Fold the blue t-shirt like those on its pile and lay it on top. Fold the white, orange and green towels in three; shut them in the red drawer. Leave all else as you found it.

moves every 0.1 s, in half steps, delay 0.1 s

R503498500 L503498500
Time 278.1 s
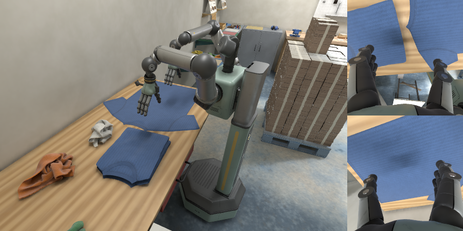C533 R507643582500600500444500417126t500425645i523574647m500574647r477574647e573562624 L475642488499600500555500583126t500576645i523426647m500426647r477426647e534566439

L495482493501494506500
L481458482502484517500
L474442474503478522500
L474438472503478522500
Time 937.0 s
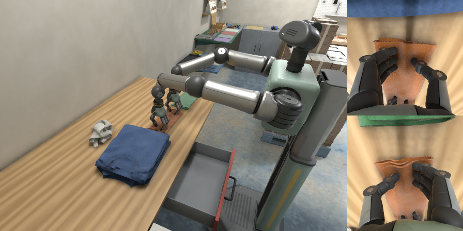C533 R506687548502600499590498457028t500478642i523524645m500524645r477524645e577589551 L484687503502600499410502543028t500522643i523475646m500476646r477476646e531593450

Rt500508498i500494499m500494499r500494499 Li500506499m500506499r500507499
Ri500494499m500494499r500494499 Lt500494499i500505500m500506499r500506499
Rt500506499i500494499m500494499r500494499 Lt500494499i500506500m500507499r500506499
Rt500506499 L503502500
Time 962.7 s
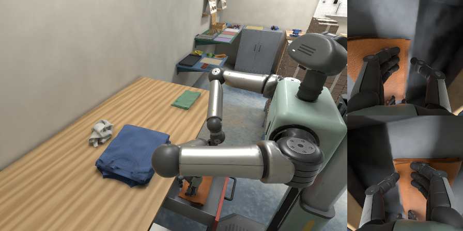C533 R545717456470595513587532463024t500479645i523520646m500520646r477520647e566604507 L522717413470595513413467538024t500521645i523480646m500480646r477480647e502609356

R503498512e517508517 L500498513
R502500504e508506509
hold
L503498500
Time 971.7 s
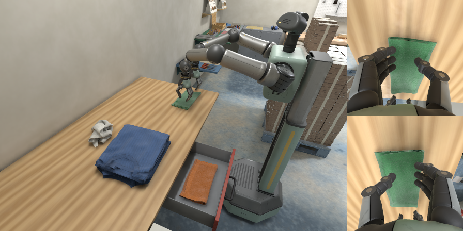C533 R547673618502600499591498458041t500470645i523529646m500529647r477529647e616577637 L526673573502600499409502542041t500530645i523471646m500471647r477471647e561576513

hold
hold
L502498497
R504498498
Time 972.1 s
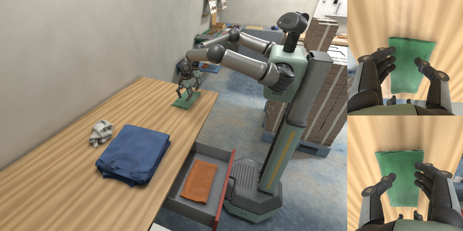C533 R547673618502600499591498458041t500470645i523529646m500529647r477529647e616577637 L526673573502600499409502542041t500530645i523471646m500471647r477471647e561576513

hold
hold
hold
R509512502500502500500 L505512504500502500500
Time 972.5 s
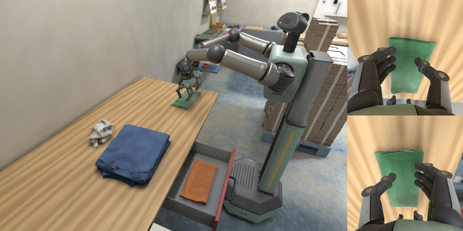C533 R547673618502600499591498458041t500470645i523529646m500529647r477529647e616577637 L526673573502600499409502542041t500530645i523471646m500471647r477471647e561576512

R516524502500504500500t500501500i500499500m500499500r500499500 L509524507499504502500t500499500i500501500m500501500r500501500
R516530505500504500500 L509530507499504502500t500497500i500502500m500502500r500502500
R515530504500506500500m500498500r500498500 L508530509500504500500t500499500i500501500m500501500
R510532503i500499500m500499500 L506532505500504500500t500498500i500501500m500501500
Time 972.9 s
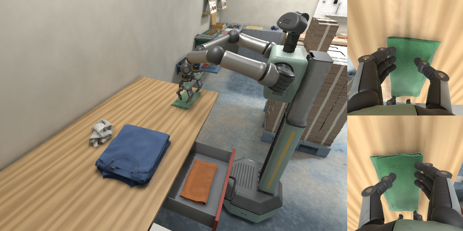C533 R550678619502600499590498456040t500470645i523528646m500528647r477528647e616579639 L527678575502600499410502544039t500529645i523472646m500472647r477472647e561578514

R506532499502504501500r500499500 L504532501500504500500t500499500
R504532498 L502532497t500500501
R504528498500500500500 L502530497t500501500
R503518500 L503516500t500501500
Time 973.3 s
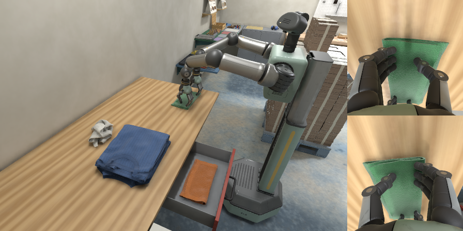C533 R551686619502600499589498454039t500471645i523527646m500527647r477527647e616584640 L527686575502600498411502546038t500528645i523473646m500473647r477473647e561583516

L503506500
Rt500501500
hold
Rt500502499i500499500m500499500r500499500 Lt500499500i500501500m500501500r500502500
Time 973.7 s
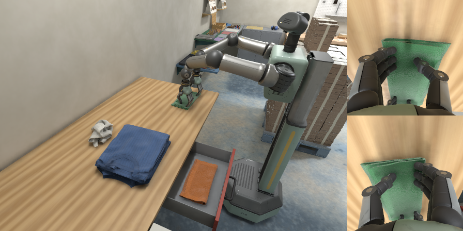C533 R551687619501600499589498454039t500471645i523527646m500527647r477527647e616585640 L528687575502600499411502546038t500528645i523473646m500473646r477473647e561584517

Rt500503499 Lr500501500
Rt500507498i500497499m500496499r500496499 Lt500493498i500503499m500503499r500504499
Rt500512497i500494499m500494499r500494499 Lt500489497i500506499m500506499r500506499
Rt500513497i500494499m500493499r500493499 Lt500487497i500506499m500507499r500507499
Ri500494499m500494499r500494499 Li500506499m500506499
Rt500508498i500494499m500494499r500494499 Lt500492498i500506499m500506499r500506499
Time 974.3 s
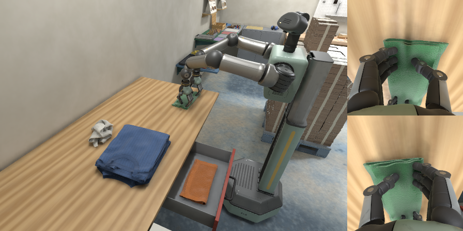C533 R551687619502600499589498454029t500478643i523524646m500524646r477524646e616585640 L527687575502600499411502546029t500523643i523476646m500476646r477476646e561584517

Rt500506498i500494499m500494499r500494499 Lt500493498i500506499m500506499r500506498
Rt500506499m500494499 L501504498r500506499
Ri500496500r500495499 Lt500495499i500504500m500505499r500505499
Rt500505499i500496500m500495499 Lt500495499r500505500
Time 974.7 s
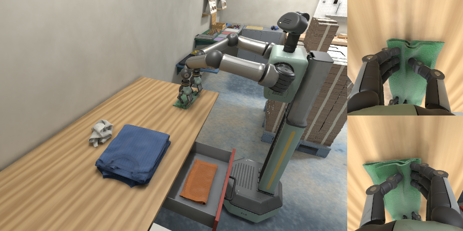C533 R551687619502600499589498454016t500486641i523519645m500519645r477518645e616585640 L528687575502600499411502546017t500515642i523482645m500481645r477482645e561584517

Ri500496500m500495499r500496500 Li500503500m500505499
Rt500504499i500496499m500494499r500496499 Lt500495499i500504499
Rt500504499i500496499 Lm500505499r500504499
Rm500494499r500496499 Lt500495499r500505499
Li500504500m500505500
Rt500503500i500497500r500496500 Lt500495499
Ri500497500m500494499 Lm500505499
Rt500504500i500497500 Lt500494499i500504499m500506499r500505499
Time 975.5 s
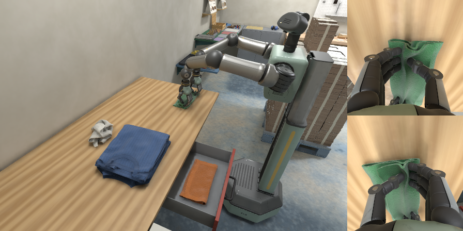C533 R551687619502600499589498454008t500490641i523514645m500516646r477514645e616585640 L528687575502600499411502546012t500512642i523485645m500483646r477485646e561584517

Rt500504499i500497499r500496499 Li500504499
Rt500505498i500496499m500493498r500495499 Lt500494498i500504499r500505499
Lt500494498i500505499m500506499r500506499
hold
Rm500493498 Lt500494498
Rr500496499 Lt500493498i500504499
Lm500506498r500506498
Rt500505499 Li500504499
hold
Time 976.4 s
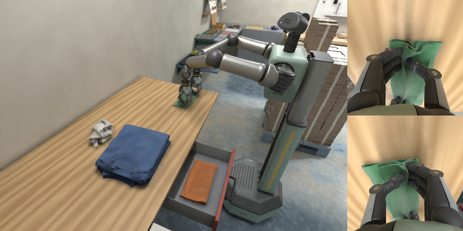C533 R551687619502600499589498454006t500491641i523511645m500515646r477512645e616585640 L528687575502600499411502546008t500511643i523487645m500486646r477487646e561584517

R502500501 L501502498t500493497
R502496501i500497500m500492498r500496499 L501498498i500504499r500506498
R502490501t500505498 L501492498
R502484501r500496499 L504486498i500504499
R503482500t500506498i500497499m500492498r500496499 L504482498e505484504
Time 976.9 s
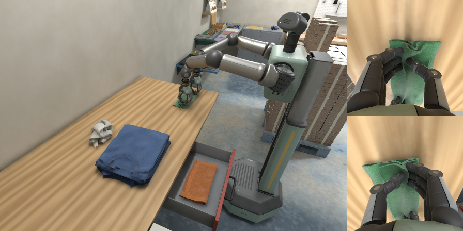C533 R551686619502600499589498454005t500492642i523511645m500515646r477511645e616585640 L527686575502600499411502546008t500511642i523488645m500486646r477488646e561584517

R504480498i500497499e497486490 L502480497m500507498e503486502
R504478498r500497499 L503478500t500493497i500503499
R501478498t500507497m500492497r500497499 L504480498r500504499
R501484498 L501482498i500503499
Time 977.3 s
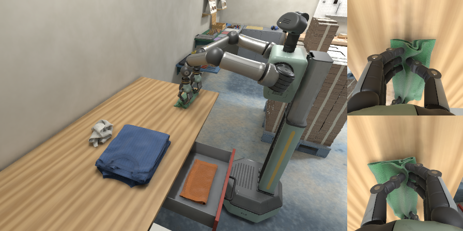C533 R551682619502600499589498454004t500492642i523509645m500514647r477509645e617581640 L527682575502600499411502546007t500511642i523489645m500486646r477490645e561580516

R503492500i500498499r500497499 L501490498
R503496500
Lt500492497
hold
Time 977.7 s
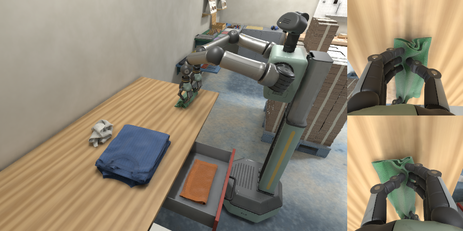C533 R551680619502600499589498454004t500492642i523508644m500514647r477508645e617580640 L527680575502600499411502546007t500510643i523490645m500486646r477490646e561579516

Ri500498500
Li500503499
R504498498
hold
L504498498
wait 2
R503482500 L501482498
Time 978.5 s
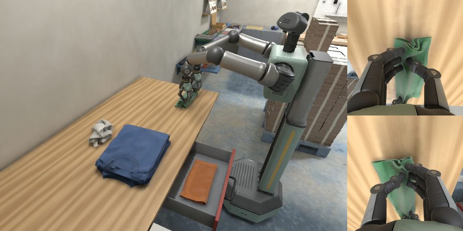C533 R551680619502600499589498454004t500492642i523508645m500514647r477508645e617580640 L528680575502600499411502546007t500510643i523490645m500486646r477490646e561579515

R503466500 L501466498
R504460498 L502460497
R504462498 L504462498
R503462500500498500500 L504462498500498500500
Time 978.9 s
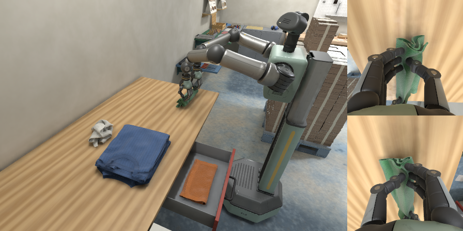C533 R551674619502600499589498454004t500492642i523508645m500514647r477508645e618577640 L528674575502600499411502546007t500510643i523490645m500486646r477490646e562576515

R504464498500496500500 L505464497500494500500
R508466496500492500500 L512466494500492500500
R512466494500492500500 L520468491500492500500
R516470492501492498500 L523470487500492500500
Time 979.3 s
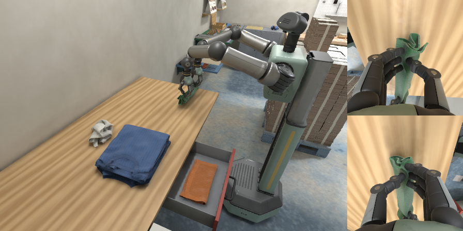C533 R551667619501600499590498457004t500492642i523508645m500514647r477508645e619572640 L529667575502600499410502543007t500510643i523490645m500486646r477490646e563571513

R516474492500492500500 L522474489500492500500r500504499
R512484494 L515484494
R506494499m500491497
Lm500508498
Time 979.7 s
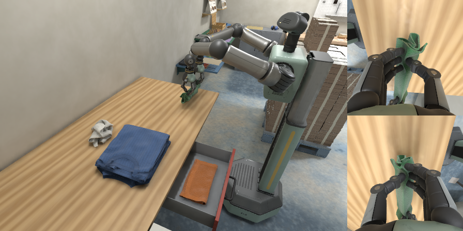C533 R554661617502600499592498461004t500492642i523508645m500514647r477508645e621569642 L533662573502600499408502538007t500510643i523490645m500486646r477491646e563568509

Li500503499
L502498497
Lt500492497
hold
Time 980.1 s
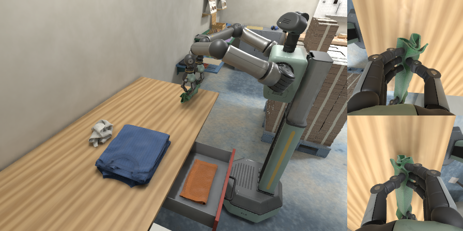C533 R554662618502600499592498461004t500492642i523508645m500514647r477508645e621569641 L533662573502600499408502538006t500510643i523490645m500486647r477491646e563568509

hold
Li500503499
Lm500508497r500504498
Lt500491496
